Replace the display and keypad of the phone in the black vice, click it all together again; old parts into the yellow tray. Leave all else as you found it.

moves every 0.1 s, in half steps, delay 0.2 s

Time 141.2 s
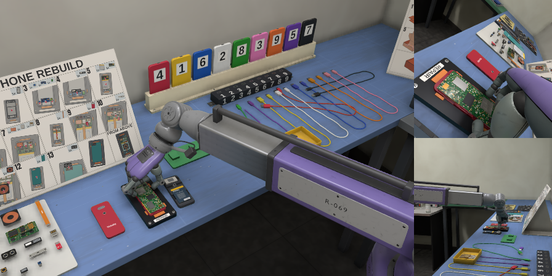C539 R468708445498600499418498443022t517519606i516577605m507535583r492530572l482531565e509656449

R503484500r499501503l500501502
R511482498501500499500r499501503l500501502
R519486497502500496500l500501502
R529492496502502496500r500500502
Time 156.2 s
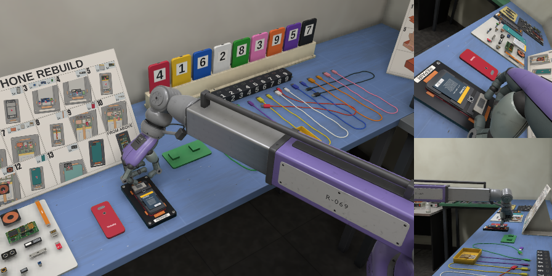C539 R467703450512599494417507444017t517523604i517573605m506536587r491532578l482532570e501650456

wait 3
R499500496502500509500
R495504491505498517500
R492506488505496520500
R492508488506496519500
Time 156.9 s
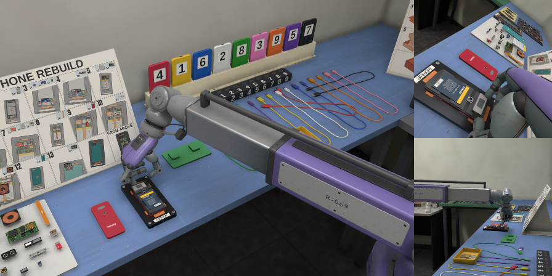C539 R467703450509599495417504444018t517521605i517574605m506536587r491532578l482532570e503651454

R495512491504496513500
R499512496
R500506500
hold
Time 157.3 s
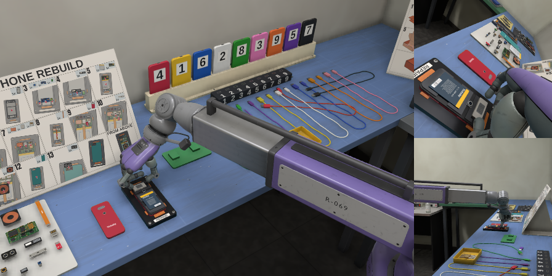C539 R465705448498600498419497442018t517521605i517574605m506536587r491532578l482532570e505654452

R503498500t500501499i500498500
Rt501505499i501495500
hold
Ri500495500
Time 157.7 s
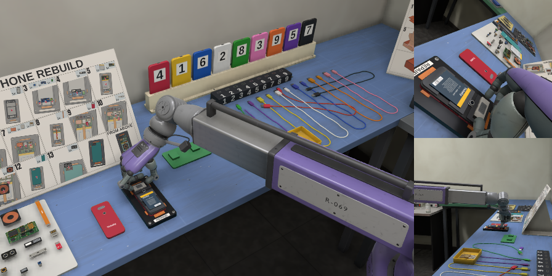C539 R465706448498600498419497442016t517523604i517572605m506536587r491532578l482532570e505655452

Rt500502500
Rt500502500i500498500
hold
Rt500501499i501496498m500500499r500499499l501500499
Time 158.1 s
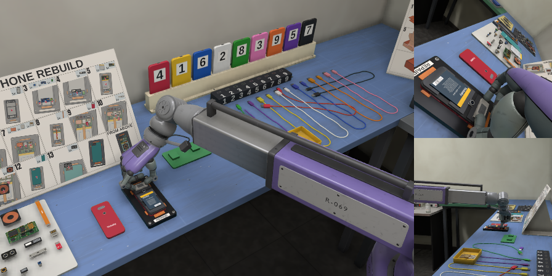C539 R465706448498600498419497442010t517527604i518567605m506536587r491532578l482532570e505654452

Rt500502499i501494498m500498496r500499496l501499497
Rt500502499l502499496
Rt500501501i499502501m500501501r500500501l500501502
Rm500501503l500501502
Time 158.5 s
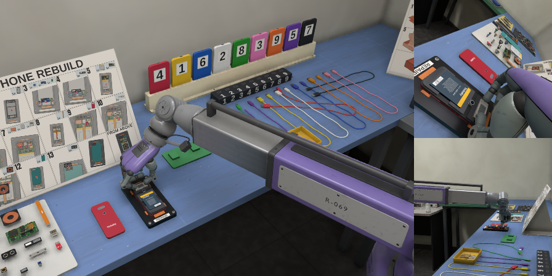C539 R465706448498600498419497442004t517529603i519563604m506534584r491531576l482531567e505655452

Rt500499501
Ri499502501m500501501l500501502
Ri500501500
hold
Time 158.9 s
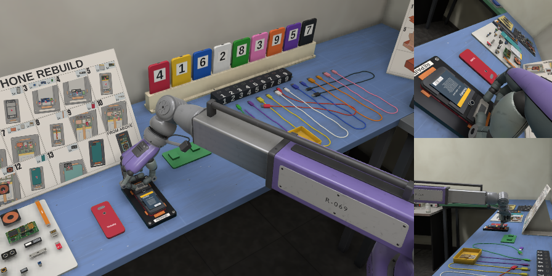C539 R465706448498600498419497442006t517529604i518566605m506535586r491531578l482532570e505654452

R503496500t500498500i500502500
R503490500
R506486503499502496500
R508484509495504486500
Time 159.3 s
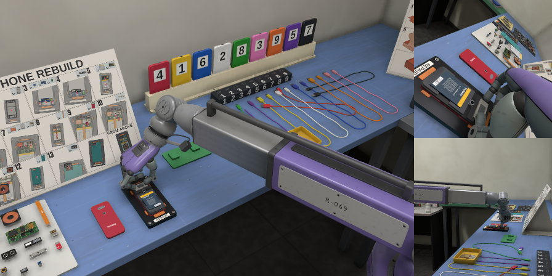C539 R465705448498600498419497442009t517528604i518568605m506536586r491531579l482532570e506654452

R511488512494504478500
R511490512495504480500
R510492508496502487500
R506496503497502494500
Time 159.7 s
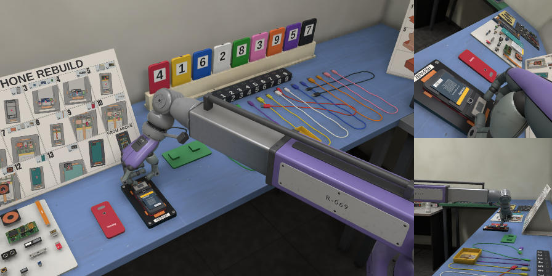C539 R467703450510599495417505444010t517528604i518568605m506536586r491531579l482532570e502651455

R503498500
hold
hold
R504504502t500501500i500499500r500500499
R507510505t500504499i500495498m500499498r500500497l501500499
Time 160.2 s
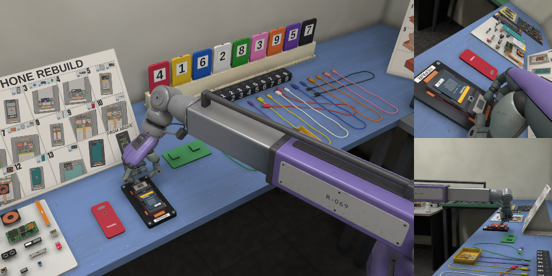C539 R468703450512599493417507444010t517528604i518568605m506536586r491531579l482532570e502650456

R507512505501498499500t500501500i500498500m500500501r500500499l501500500
R504512502i500500501m500500501
R501518499500500500500i500502501l500500501
R501522499
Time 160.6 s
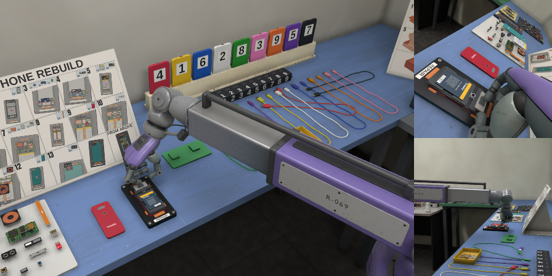C539 R469705451513599494418507444006t517530603i518565605m506536586r491531578l482532570e502652456

R503526500
R503528500i499503503
R504526502i498504505
R507522502i498506507
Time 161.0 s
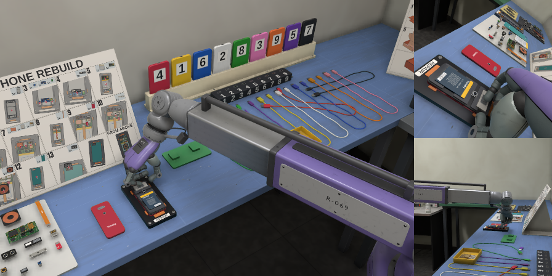C539 R468707451512599493417506444006t517529604i519563600m506536587r491531578l481532570e502655457

R507508502i497507509
R507496502i497508510
R506488500i497508509
R504484499i498508507
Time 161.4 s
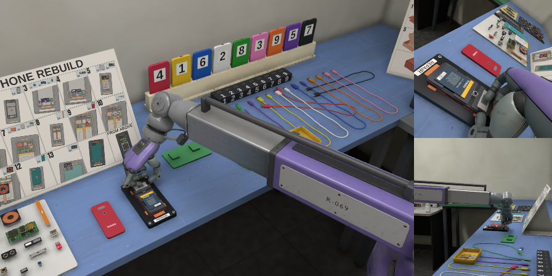C539 R468707451512599493417506444006t517529604i518564602m506536587r491531578l481532570e502654457

R506484492
R512488484
R517496480i501497497
R515502481i501495495
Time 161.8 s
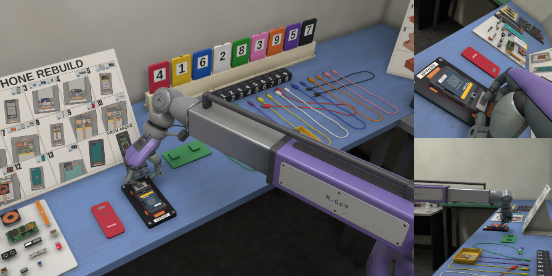C539 R470704449513599494417507444010t517529604i516572610m506536587r491531578l481532570e503651455

R509508489
R504510496
R501516499
R501522499
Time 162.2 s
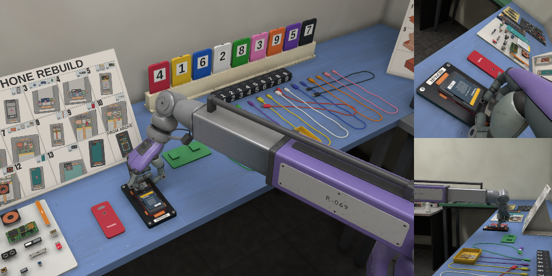C539 R471705447513599494417507444008t517528604i517567606m506536587r491531578l481532570e505652452

R503528500
R504530502
Ri499502505
Ri498504507
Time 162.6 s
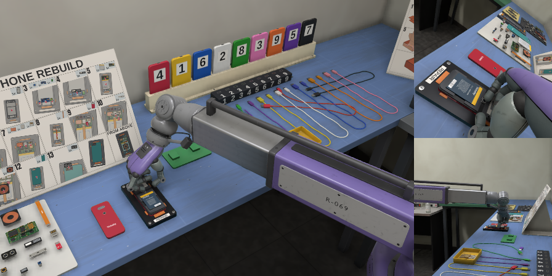C539 R471707446512599493417506444007t517528604i519565600m506536587r491531578l481532570e505655453

R508510503i498505509
R508496503t500496500i498510509
R507488502t499493501i497515508
R504484502i497516506
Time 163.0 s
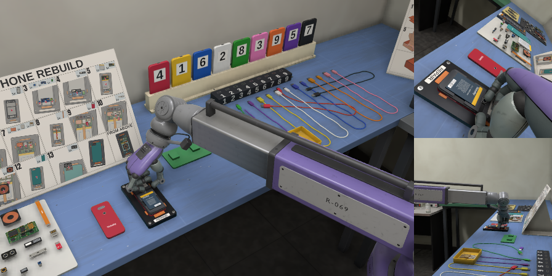C539 R471707446512599493417506444007t517529604i518565602m506536587r491531578l481532570e505654453

R494478505i497515504
R487476509i500502499
R490482507t500499500i501495497
R497492503i501493496
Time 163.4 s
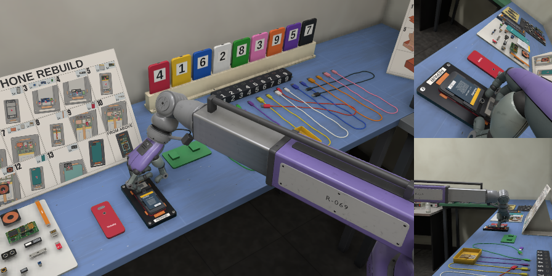C539 R470702448513599494417507444022t516522605i515581609m506536587r491531578l481532570e504650453

hold
hold
R497498494t500498501i500501500
R491496487501500501500t499495502i499505501
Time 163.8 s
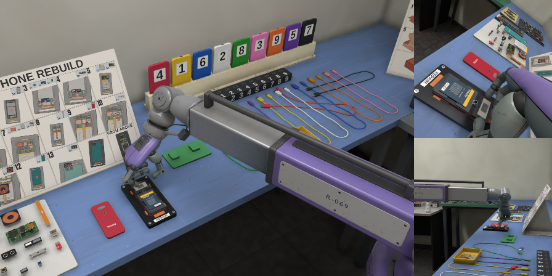C539 R470702448513599494417507444019t517521605i517575605m506536587r491531578l481532570e503649454

R479494474503500503500
R466496460504500507500
R454498444504500510500i500501500
R445498434505502512500
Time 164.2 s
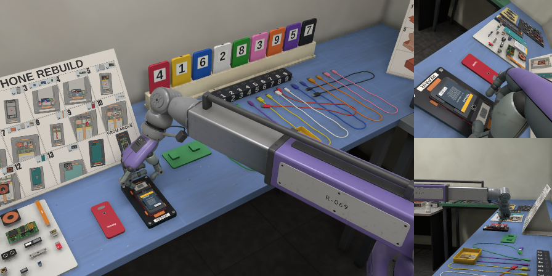C539 R466701445512599495417507444026t516517607i516579606m506536587r491531578l481532570e500649449

R442500431505502512500
R446502435505502512500
R457510447504502510500
R469516460
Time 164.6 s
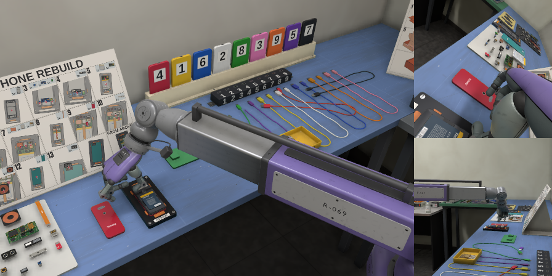C539 R454701432504600499416503445026t516517607i516580606m506536587r491531578l481532570e494650435

R483518478501500504500
R492516488
R499510496
hold
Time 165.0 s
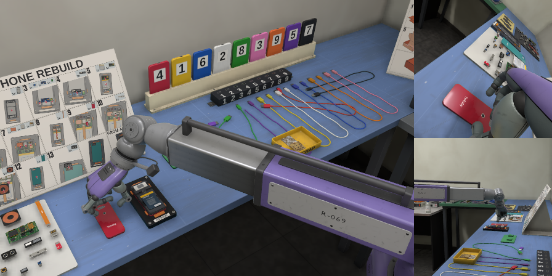C539 R448705425500600501416501446026t516517607i516580606m506536587r491531578l481532570e491653430

hold
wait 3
R504498502
hold
hold
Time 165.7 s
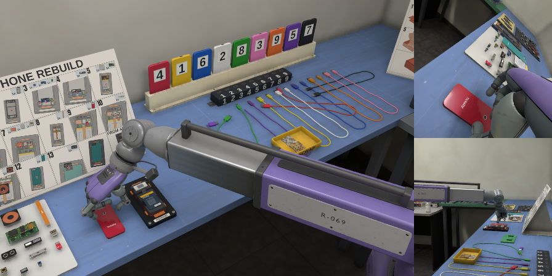C539 R448706424500600501416500446026t516517607i516580606m506536587r491531578l481532570e491654430

hold
R500504500
R500512500
R500518500
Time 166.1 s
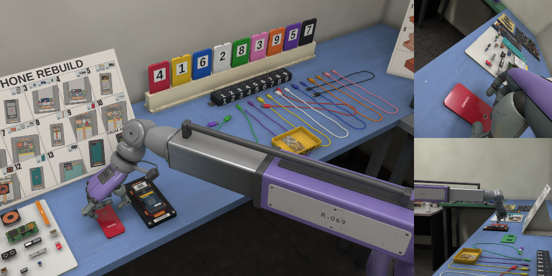C539 R448706424500600501416500446026t516517607i516580606m506536587r491531578l481532570e491654430

R500518500
R501514499
R503512500
hold
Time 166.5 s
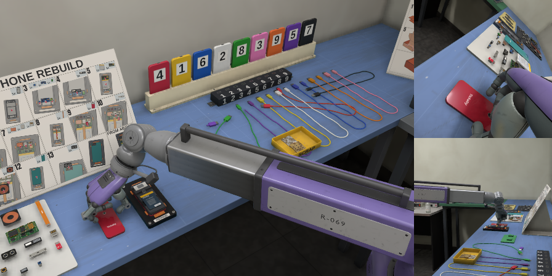C539 R448710424500600500416500446026t516517607i516580606m506536587r491531578l481532570e491657430

hold
Rt500502499i500498499
Rt501505498i501495499
hold
Rt501504498i501496499
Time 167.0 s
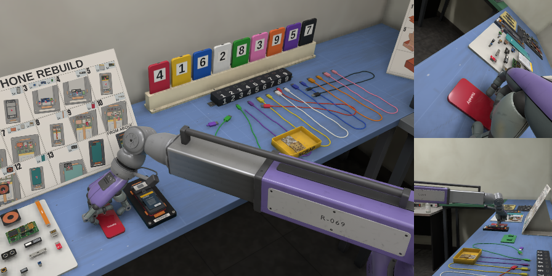C539 R448711424500600501416500446023t516519606i516578606m506536587r491531578l481532570e491658430

Rt500501500i500498499
Rt500504500i500495499m500499497r500499497l501500498
Rt500507499i501491498m500498496r500499496l502499496
Rt500508498i501491497m500498496r500499496
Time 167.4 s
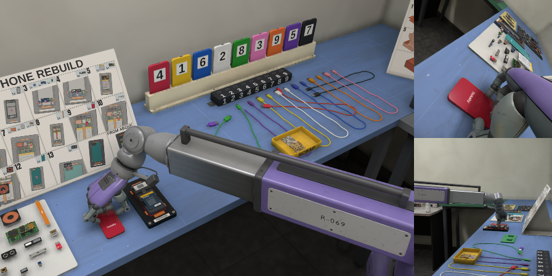C539 R448711424500600500416500446020t517521605i517576605m506536587r491531578l482532570e491658430

Rt500509497i501491497m500498496r500499496l502500496
Rm500498496r500499496l502500496
Rm500499496r500499496l501499496
Rm501499496r500499496l501499496
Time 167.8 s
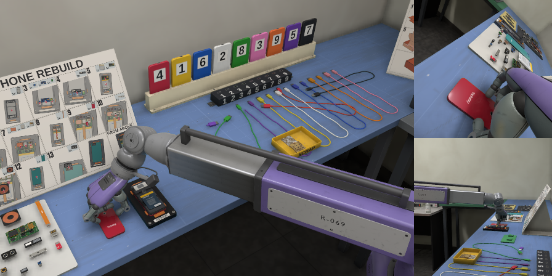C539 R448711424500600500416500446018t517521606i517575605m506533580r491530573l484531563e491658430

Rm501499496r500499496l500499496
Rm500499496r500499496
R500492500m500499496r500499496l500500498
R500484500m500500496r500500496
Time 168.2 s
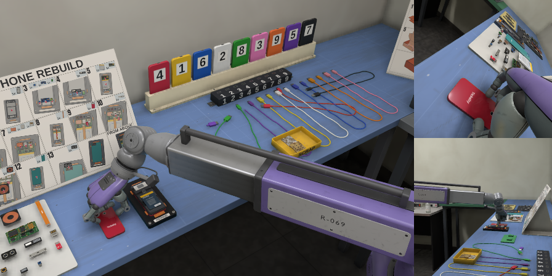C539 R448711424500600500416500446018t517521606i517576605m507532576r492528569l483530559e491658430

R503474500
R508464503m500501498r500500497l500501499
R526458517
R548458532m500501498r500500497
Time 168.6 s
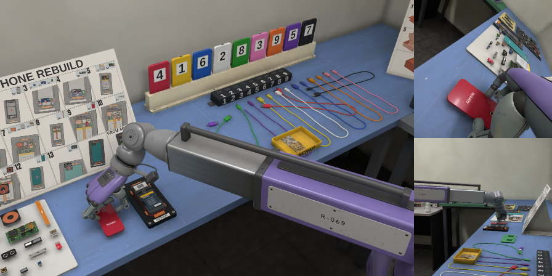C539 R449705425500600501416500446018t517521606i517576605m507532572r492528566l483531557e491654430

R570474547499498501500
R584488556
R580500555499498499500
R566504545500498497500
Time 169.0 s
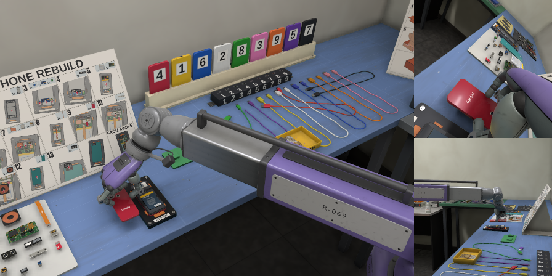C539 R463701435499600500416499445018t517521606i517576605m507533570r492528564l483531556e503650437

R544510530
R525512515
R511508506
hold
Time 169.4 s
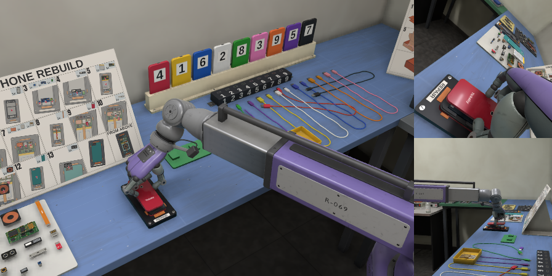C539 R471703440500600500417500444018t517521606i517576605m507533570r492528564l483531556e512651443

hold
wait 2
R500504500500498500500
R500508500
R500510500500498500500
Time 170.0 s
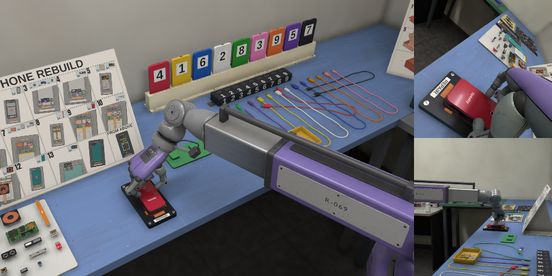C539 R471704440500600500417500444018t517521606i517576605m507533570r492528564l483531556e512652443

R501508499
R501508499
R501506499t500507498i501493498
R500500500t500502499i500498499r500500499
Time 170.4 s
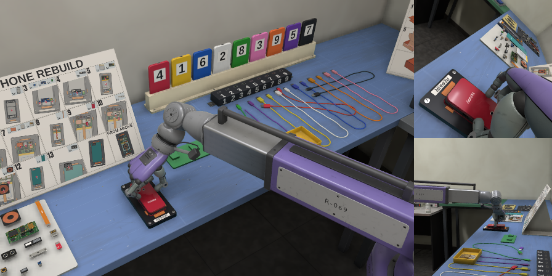C539 R471706440500600500418500443018t517521606i517575605m507533570r492528564l483531556e511654443

R500498500t500499500i500501500r500500501
R500494500r499500500
R501490499t500499501i500502500r500500499
Rt500499501i500502500r500500499
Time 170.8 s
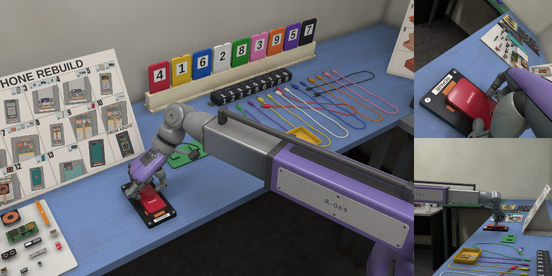C539 R471706440500600500418500443019t517520606i517576605m507533570r492528565l483531556e511653443

Rt499496502i499504502m500500503r500500502l500500502
Rt499497501i499502501m500501508r500501506l500499505
Rm500502509l500500507
R501498501m499502509l500501510
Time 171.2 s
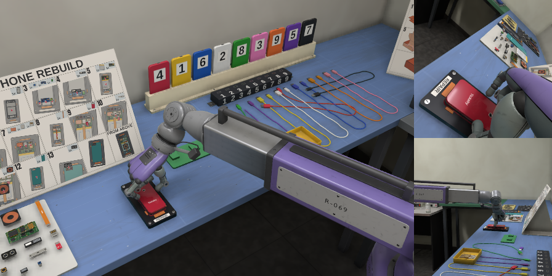C539 R471705440500600500418500443024t516517607i516579606m507533573r492528568l483531558e511653443

R501494501m499502508r499502505
R503490500m499502507r499502506
R508488503r500501503
R514490509501500499500m500501502r500501502l500501502
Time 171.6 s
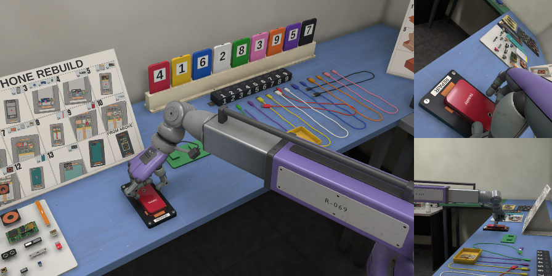C539 R471704440500600500418500443026t516516607i516579606m506535584r491531575l482531567e511652443

R521492514l500501502
R525496515503502497500r500500501l500501502
R523502514
R518506511
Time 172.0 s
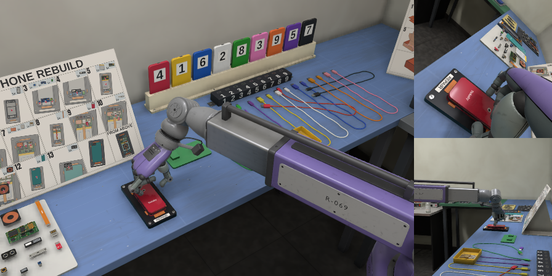C539 R475703443501600501417502444026t516516607i516579606m506536586r491531578l482532569e514651445

R510508508501500499500l500500501
R506510503
R501516499
R501522499
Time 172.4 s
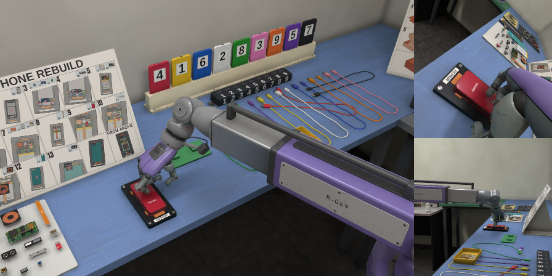C539 R477704444502600502417503444026t516516607i516579606m506536586r491531578l482532570e516652446

R500526500i500501501
R501530501
R503528500i499502504
R504524502i499503505
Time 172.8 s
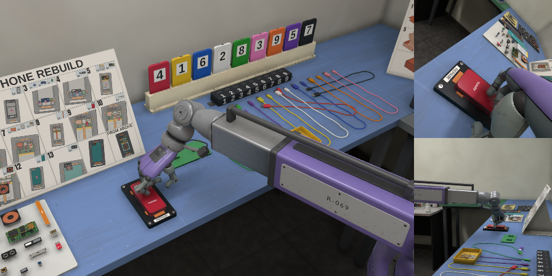C539 R477706444501600501417501444025t516516607i517578602m506536586r491531578l482532570e516654446

R504512502i499504506
R504500502i498504507
R503488500
R501482499i499504505
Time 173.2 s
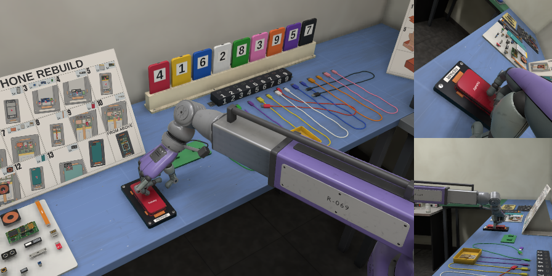C539 R477705444501600501417501444026t516516607i516579606m506536586r491531578l482532570e517653446

R500484500
Ri500499498
Ri501497497
hold
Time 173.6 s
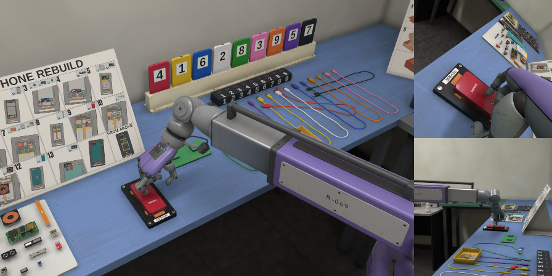C539 R477703444502600502417503444028t516516607i515581608m506536586r491531578l482532570e516651446

R501496499t500497501i500501502
R501490499t499494505i499505507
R501480499
R504464499t500496504
